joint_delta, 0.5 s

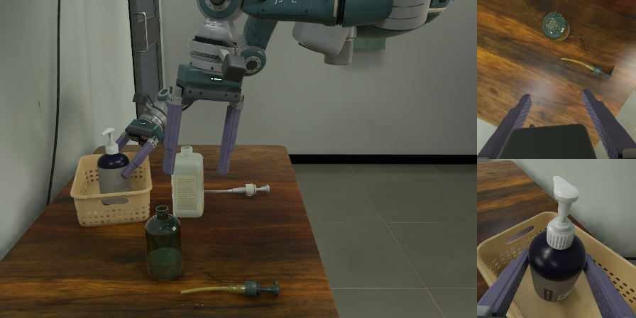R joints -9 26 29 57 99 -45 85, 336 -417 91, 84 15 -53, 17 -98 0, 70. L joints 74 1 -78 56 65 -82 -55, 438 -2 242, 16 -8 -98, -93 32 -17, 72. Torso joints 666. Camera 838 476 482, -67 -66 -35, -70 71 0

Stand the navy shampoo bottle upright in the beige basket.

R523497504455509492461510 L500500500499500500499500
